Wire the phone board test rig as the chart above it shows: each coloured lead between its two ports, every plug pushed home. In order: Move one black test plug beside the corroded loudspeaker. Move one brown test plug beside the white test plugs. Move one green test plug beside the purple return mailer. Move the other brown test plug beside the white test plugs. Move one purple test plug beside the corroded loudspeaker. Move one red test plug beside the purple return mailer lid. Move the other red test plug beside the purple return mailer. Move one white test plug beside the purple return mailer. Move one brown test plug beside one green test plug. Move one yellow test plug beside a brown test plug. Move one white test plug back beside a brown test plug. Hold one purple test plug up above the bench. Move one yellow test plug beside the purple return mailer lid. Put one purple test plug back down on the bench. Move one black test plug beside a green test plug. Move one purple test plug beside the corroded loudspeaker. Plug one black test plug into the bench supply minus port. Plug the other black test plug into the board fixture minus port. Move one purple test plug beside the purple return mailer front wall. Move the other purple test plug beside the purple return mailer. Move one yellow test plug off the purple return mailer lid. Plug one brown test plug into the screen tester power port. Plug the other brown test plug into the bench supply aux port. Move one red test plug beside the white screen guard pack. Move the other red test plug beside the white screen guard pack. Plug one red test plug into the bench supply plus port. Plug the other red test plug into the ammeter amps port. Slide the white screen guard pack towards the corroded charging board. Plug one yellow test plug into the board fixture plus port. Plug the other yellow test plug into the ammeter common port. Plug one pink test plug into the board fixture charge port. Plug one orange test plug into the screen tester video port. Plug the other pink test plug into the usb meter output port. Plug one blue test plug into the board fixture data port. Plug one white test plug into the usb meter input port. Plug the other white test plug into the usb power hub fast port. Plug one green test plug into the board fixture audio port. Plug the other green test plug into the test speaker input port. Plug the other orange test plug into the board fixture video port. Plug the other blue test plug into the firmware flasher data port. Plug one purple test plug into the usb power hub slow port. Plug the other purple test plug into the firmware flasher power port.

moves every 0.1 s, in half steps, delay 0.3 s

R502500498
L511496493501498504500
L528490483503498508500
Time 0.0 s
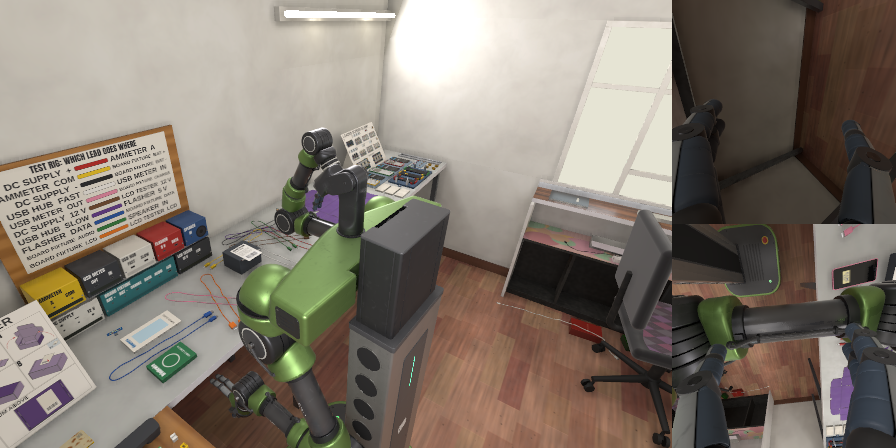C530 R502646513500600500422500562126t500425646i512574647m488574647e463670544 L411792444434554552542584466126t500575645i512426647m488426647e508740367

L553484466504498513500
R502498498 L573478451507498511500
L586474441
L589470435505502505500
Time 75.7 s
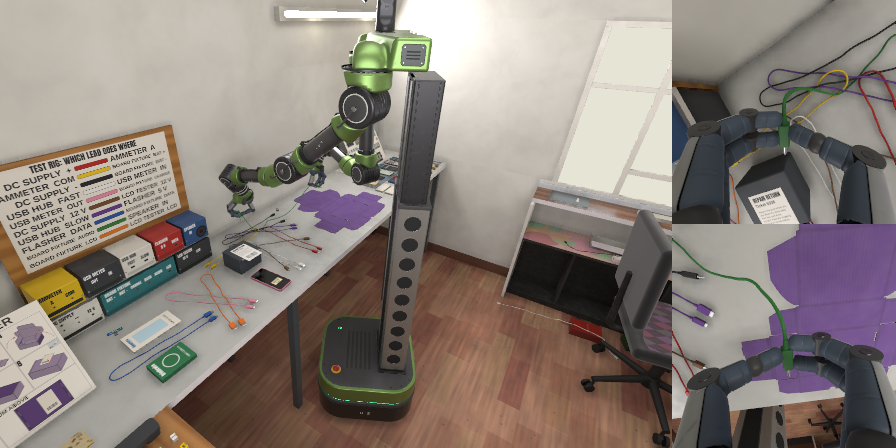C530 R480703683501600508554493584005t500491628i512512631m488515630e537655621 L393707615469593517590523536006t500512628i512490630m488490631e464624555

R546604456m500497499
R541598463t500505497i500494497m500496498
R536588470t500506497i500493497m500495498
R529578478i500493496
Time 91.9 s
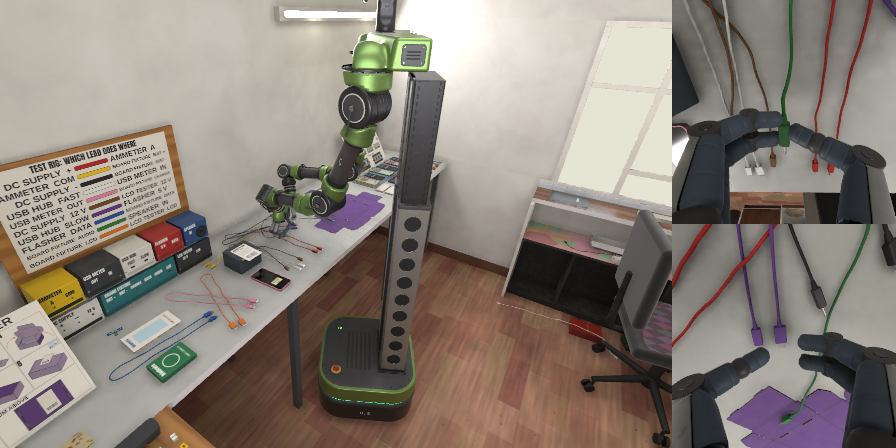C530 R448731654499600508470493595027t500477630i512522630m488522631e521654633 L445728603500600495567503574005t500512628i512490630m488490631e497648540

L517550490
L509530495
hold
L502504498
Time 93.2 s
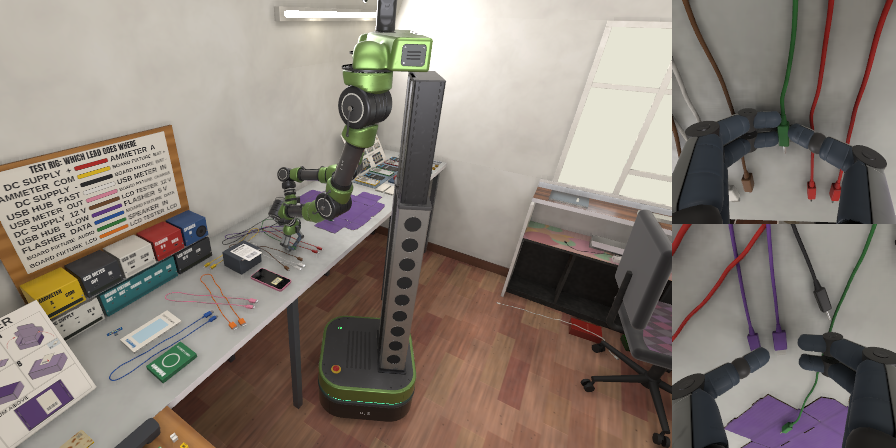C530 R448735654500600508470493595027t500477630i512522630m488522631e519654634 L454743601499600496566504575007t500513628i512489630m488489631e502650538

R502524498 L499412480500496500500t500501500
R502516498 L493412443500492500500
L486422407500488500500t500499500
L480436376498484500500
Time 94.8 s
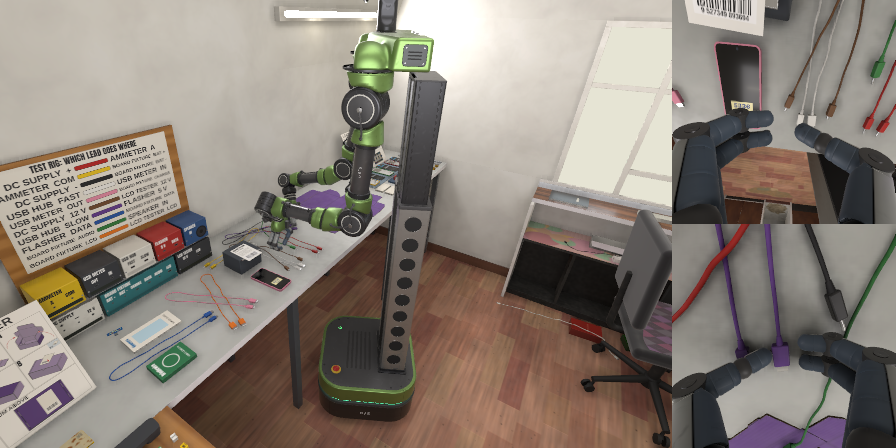C530 R448743654499600507470494595025t500479629i512522630m488522631e516653636 L448714562500600496552504586021t500519630i512481630m488481631e520655520

hold
Rt500492506 L498500504
Rt500491506
L498500504
hold
L500500502
Rt500490505
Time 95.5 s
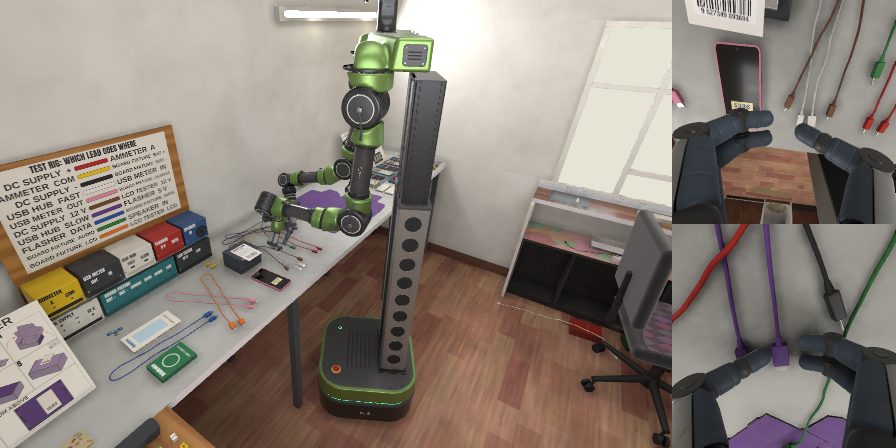C530 R448743655499600506470494595026t500479629i512522630m488522631e516653636 L448714562500600496552504586021t500519630i512481630m488481631e520655520

hold
Rt500501503i500495500m500495500
Rt500504501
Rt500504500m500495500
Rt500504501i500495500m500495500
Rt500503501i500495500m500495500
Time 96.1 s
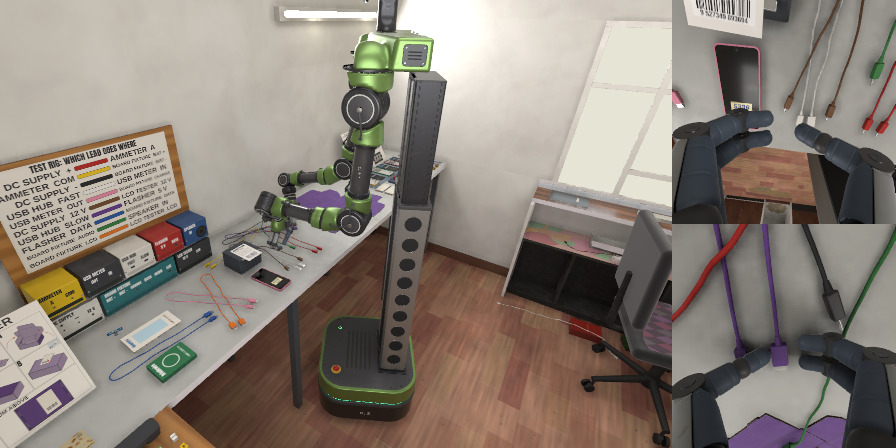C530 R448743655499600506470494595025t500478629i512521630m488521631e516653636 L448715562500600496552504586021t500519630i512481630m488481631e520655520

Rt500502502i500495500m500495500
Rt500498502i500499500m500499500
Rt500501500i500498498m500498498
Rt500504499i500496497m500496497
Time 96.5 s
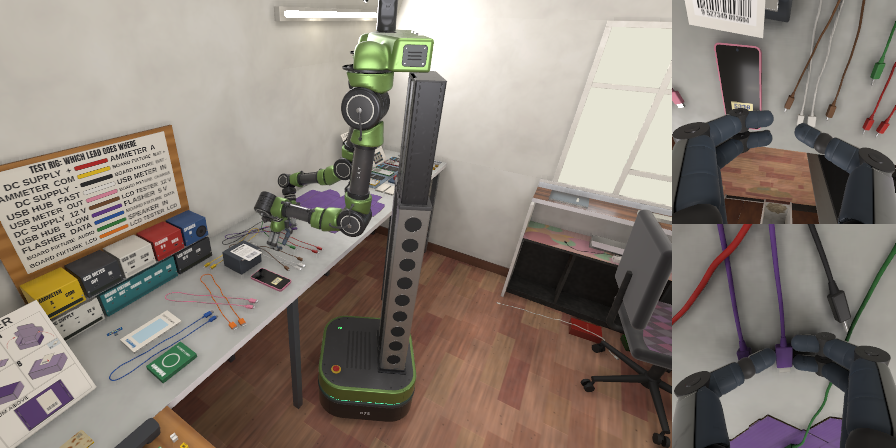C530 R448743654499600507470493595014t500484627i512515631m488515631e516653635 L448715562500600496552504586021t500519630i512481630m488481631e520655520

Rt500506498i500495497m500495497
hold
hold
Rm500495498
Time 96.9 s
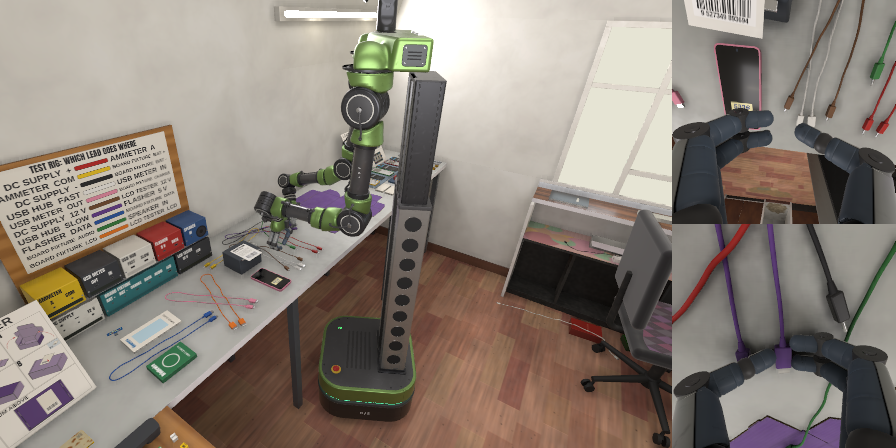C530 R448743654499600507470493595012t500484626i512514630m488514630e516653635 L448715562500600496552504586021t500519630i512481630m488481631e520655520

Rt500504500
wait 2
R504494502502502498500
R502480500504504499500
R495460493
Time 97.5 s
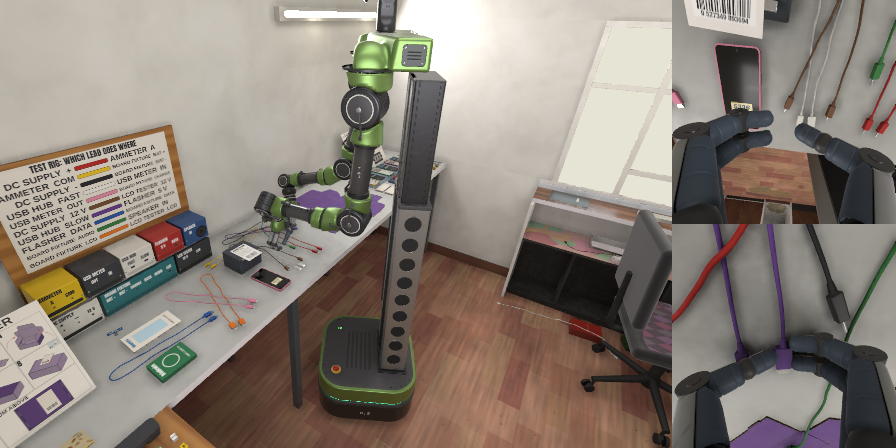C530 R448744654499600507470493595011t500485626i512514630m488513630e516653635 L448715562500600496552504586021t500519630i512481630m488481631e520655520

R483438488502502498500m500496498
R470416482502500500500t500503499i500496499m500497499
R458402480502498502500
R448392479501498504500
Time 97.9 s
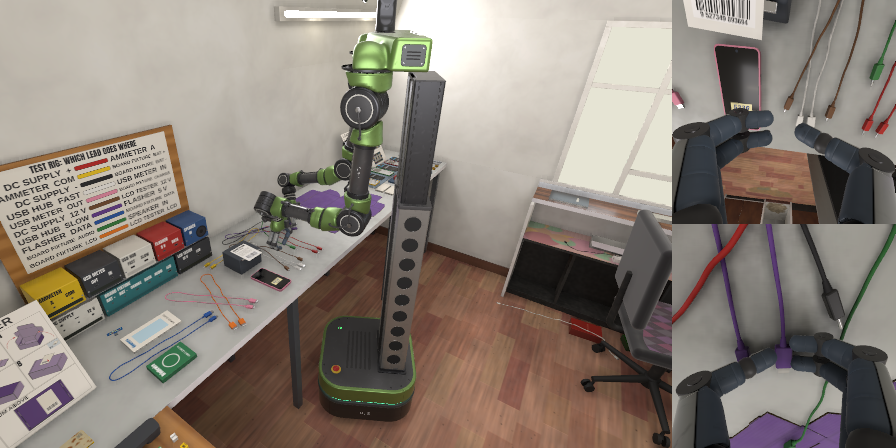C530 R448741654500600509472492596012t500485628i512514630m488513630e517654635 L448715562500600495552504586021t500519630i512481630m488481631e520655520

R442388478503496506500t500505498i500496498m500496498
R438388480505496511500t500506497i500495497
R432392481506492515500m500495497
R423396490509490521500
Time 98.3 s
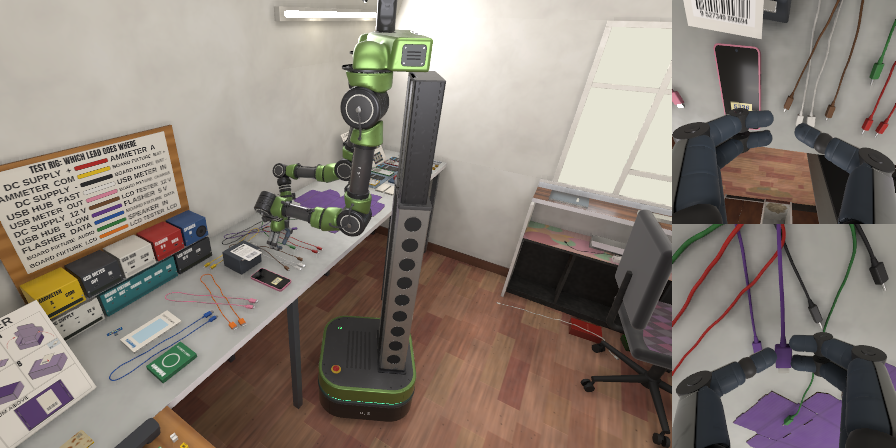C530 R442727652499600510471490595012t500484628i512514630m488514630e517654634 L448715562500600495552504586021t500519630i512481630m488481631e520655520

R413402503513486526500t500504498i500496498m500496498
R406412522515482528500
R410430541517478526500m500496499
R428464559518472518500
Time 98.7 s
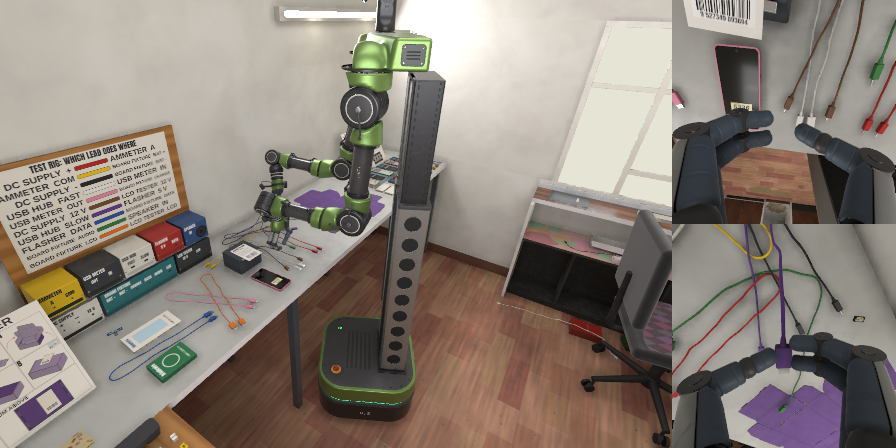C530 R430709649491599513469485594011t500485628i512514630m488513630e513653634 L448715562500600495552504586021t500519630i512481630m488481631e520655520

R452504574517468508500
R484544579513464496500
R510574578510464485500t500505498
R533592573505464478500i500495498m500495498
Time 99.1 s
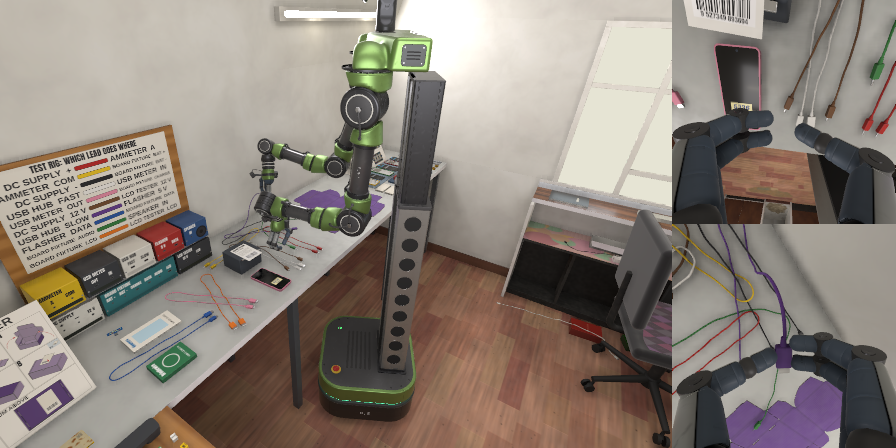C530 R415697654476595520461472588011t500485628i512514630m488514631e505650636 L448715562500600495552504586021t500519630i512481630m488481631e520655520

R548600567499466474500t500506497i500494497m500494497
R555604559495472475500t500507497
R557604556493478477500
R556606548492484483500
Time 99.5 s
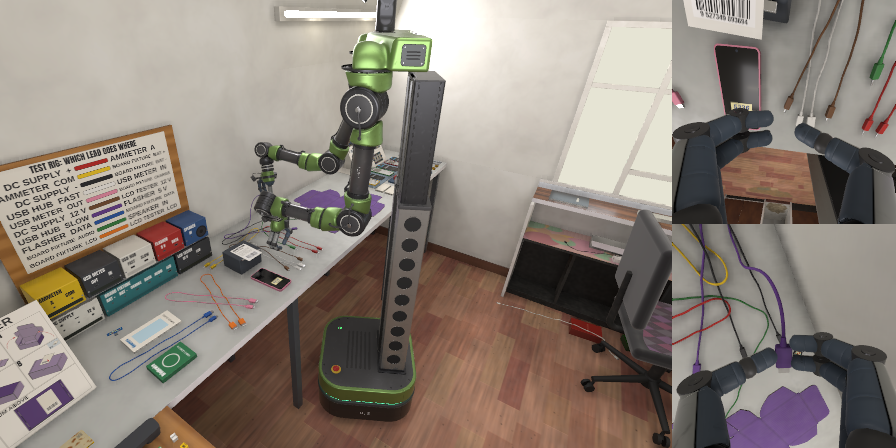C530 R414707667477595520443470577011t500485628i512514631m488513631e499648640 L448715562500600495552504586021t500519630i512481630m488481631e520655520

R553604543494488487500
R546598536
R537584529
R522566519
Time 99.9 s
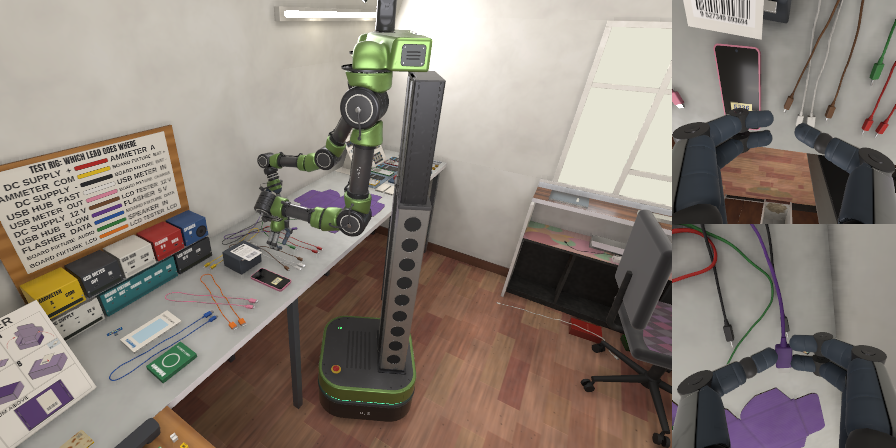C530 R423724677487598514430481568011t500485628i512514631m488513631e494645646 L448715562500600495552504586021t500519630i512481630m488481631e520655520

R513550510
R503530504
hold
hold
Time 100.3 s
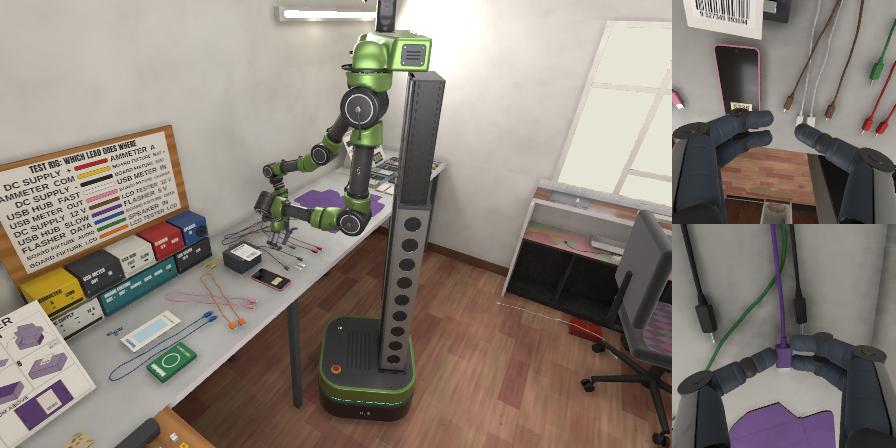C530 R429739682490599512427484566011t500485628i512514631m488513631e490642651 L448715562500600495552504586021t500519630i512481630m488481631e520655520

hold
hold
Rt500504499i500495498m500495498
Rt500501499i500498499m500498499
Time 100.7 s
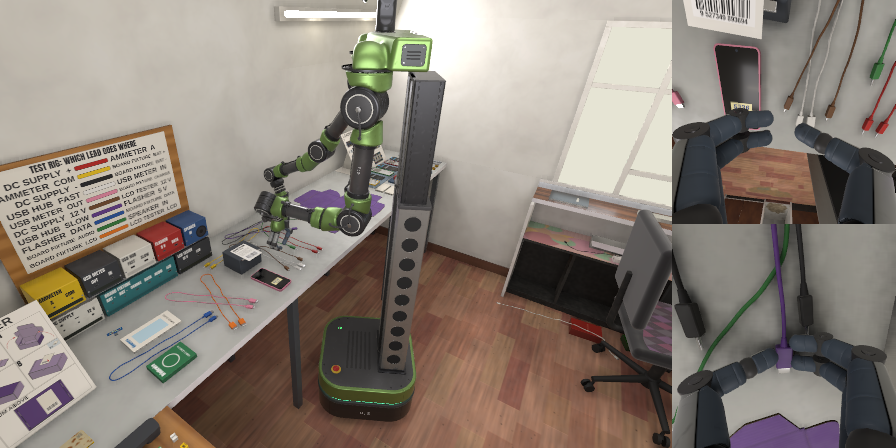C530 R429743683489599512427484566010t500486627i512514631m488514631e487640653 L448715562500600495552504586021t500519630i512481630m488481631e520655520

Rt500499500i500501500m500501500
R502500498t500498500i500502500m500502500
Rt500497501i500503500m500503500
hold
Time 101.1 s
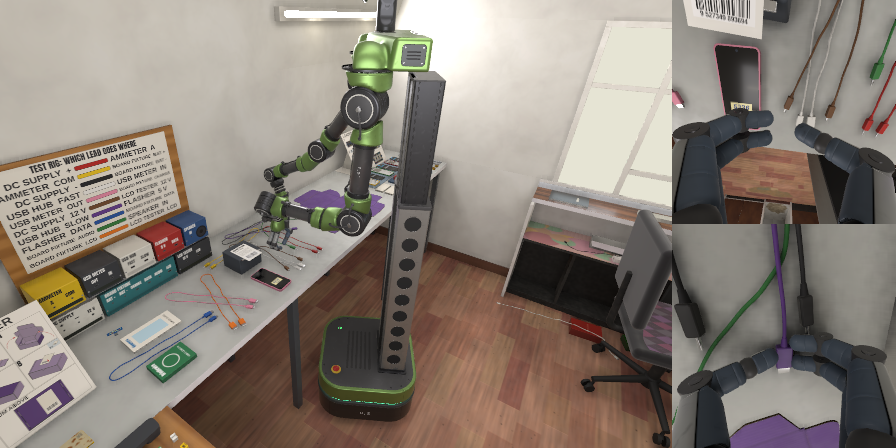C530 R429743683489599512427484566011t500486627i512514631m488514631e487640653 L448715562500600495552504586021t500519630i512481630m488481631e520655520

Rt500497501m500501499
Rt500497501
hold
R504498497t500497502
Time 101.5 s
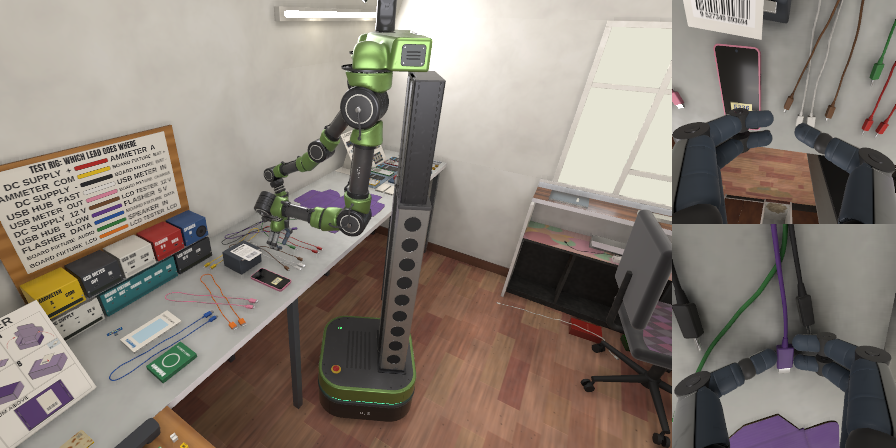C530 R429743683489599512427484566015t500485626i512517631m488517632e487640653 L448715562500600495552504586021t500519630i512481630m488481631e520655520

R504494497t500496502
R504480497
R504460497
R508434487500506500500t500500501i500501500m500502500
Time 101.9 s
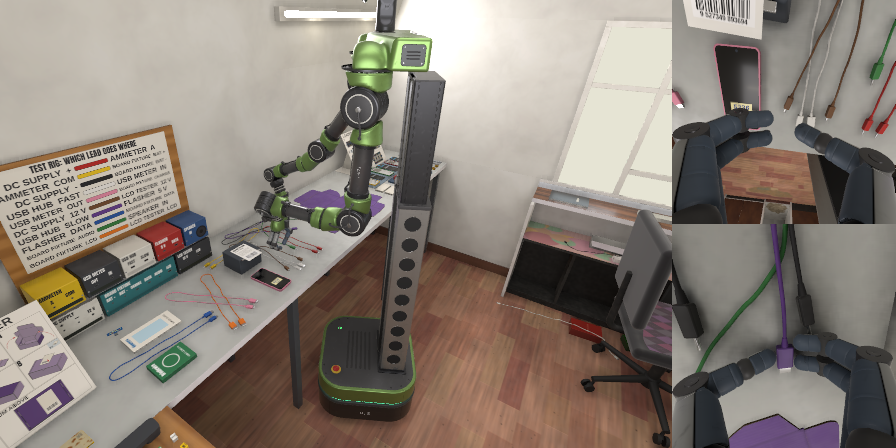C530 R429743683489599512427484566016t500484626i512517631m488517631e487640653 L448715562500600495552504586021t500519630i512481630m488481631e520655520

R520416470500514500500
R545424433498532498500t500501501
R567442400496548498500t500500501
R587466374494562497500
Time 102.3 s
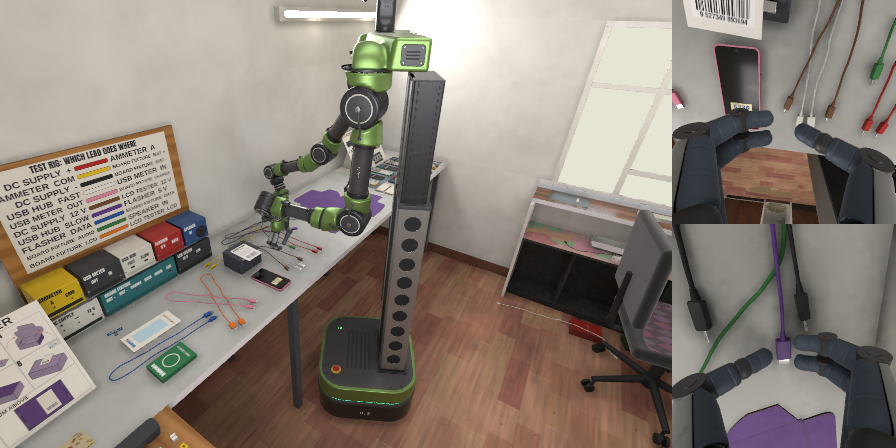C530 R430738683490599512427484567020t500480628i512518631m488517631e492643650 L448715562500600495552504586021t500519630i512481630m488481631e520655520

R594482363494568497500
R597494359494570497500
R597498357492572497500
R597498359492572499500
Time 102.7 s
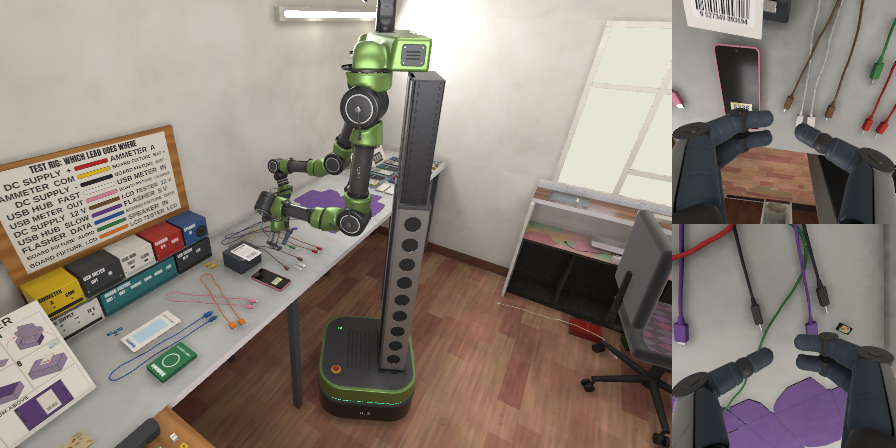C530 R438728670493599513444485581020t500481629i512518631m488519631e508651640 L448715562500600495552504586021t500519630i512481630m488481631e520655520

R597498359492572499500
R597498359492572501500
R597500359492572501500
R599500359492572503500
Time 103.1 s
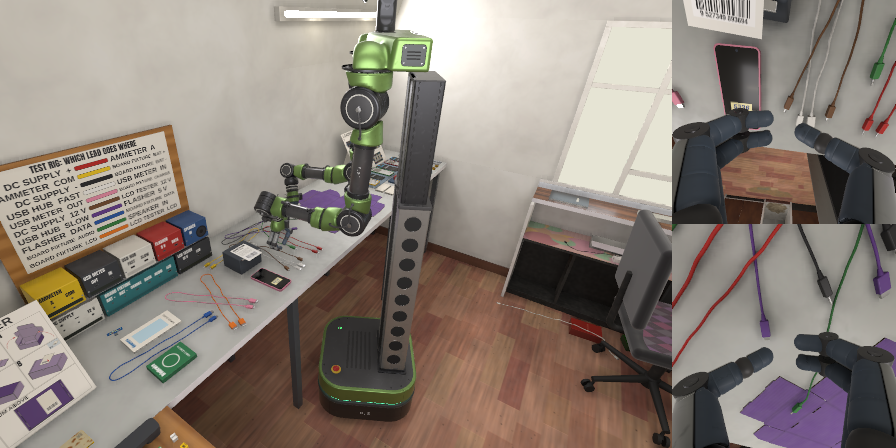C530 R453727647500599512479488597021t500481629i512518631m488519631e530655629 L448715562500600495552504586021t500519630i512481630m488481631e520655520

R598500361492570503500
R594502369492568503500
R584504382494562503500
R564514407494548503500
